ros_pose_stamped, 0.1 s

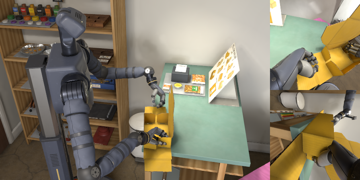R 482 -147 876, 82 -10 -56, 12 99 1, 0, tips 11 39 124, 22 51 126, 4 50 123, -12 50 120, -28 50 110. L 494 151 910, -40 -65 -64, -92 30 27, 4, tips 16 -41 121, 21 -58 124, 4 -62 124, -12 -65 122, -28 -67 109. Base. Camera 208 -1282 1951, 9 84 -54, 99 -12 -2
right_pose: {position: {x: 0.4819, y: -0.1467, z: 0.8759}, orientation: {x: 0.055, y: 0.882, z: -0.025, w: 0.467}}
right_gripper: {position: 0.0000}
right_thumb: {thumb_x: 0.0112, thumb_y: 0.0389, thumb_z: 0.1235}
right_index: {index_x: 0.0218, index_y: 0.0508, index_z: 0.1258}
right_middle: {middle_x: 0.0036, middle_y: 0.0505, middle_z: 0.1232}
right_ring: {ring_x: -0.0120, ring_y: 0.0503, ring_z: 0.1204}
right_little: {little_x: -0.0283, little_y: 0.0496, little_z: 0.1095}
left_pose: {position: {x: 0.4939, y: 0.1507, z: 0.9099}, orientation: {x: 0.578, y: -0.699, z: 0.135, w: 0.400}}
left_gripper: {position: 0.0039}
left_thumb: {thumb_x: 0.0160, thumb_y: -0.0414, thumb_z: 0.1205}
left_index: {index_x: 0.0210, index_y: -0.0582, index_z: 0.1236}
left_middle: {middle_x: 0.0040, middle_y: -0.0625, middle_z: 0.1239}
left_ring: {ring_x: -0.0124, ring_y: -0.0650, ring_z: 0.1220}
left_little: {little_x: -0.0275, little_y: -0.0669, little_z: 0.1091}
base: {forward: 0.0000, left: 0.0000, turn_left: 0.000}

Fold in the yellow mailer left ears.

right_pose: {position: {x: 0.4821, y: -0.1493, z: 0.8611}, orientation: {x: 0.053, y: 0.880, z: -0.025, w: 0.472}}
right_gripper: {position: 0.0005}
right_thumb: {thumb_x: 0.0205, thumb_y: 0.0761, thumb_z: 0.1026}
right_index: {index_x: 0.0183, index_y: 0.0264, index_z: 0.1136}
right_middle: {middle_x: 0.0051, middle_y: 0.0431, middle_z: 0.1199}
right_ring: {ring_x: -0.0119, ring_y: 0.0485, ring_z: 0.1193}
right_little: {little_x: -0.0264, little_y: 0.0472, little_z: 0.1085}
left_pose: {position: {x: 0.4944, y: 0.1649, z: 0.9072}, orientation: {x: 0.533, y: -0.746, z: 0.170, w: 0.360}}
left_gripper: {position: 0.0037}
left_thumb: {thumb_x: 0.0159, thumb_y: -0.0372, thumb_z: 0.1221}
left_index: {index_x: 0.0210, index_y: -0.0601, index_z: 0.1243}
left_middle: {middle_x: 0.0040, middle_y: -0.0623, middle_z: 0.1238}
left_ring: {ring_x: -0.0124, ring_y: -0.0649, ring_z: 0.1220}
left_little: {little_x: -0.0274, little_y: -0.0671, little_z: 0.1091}
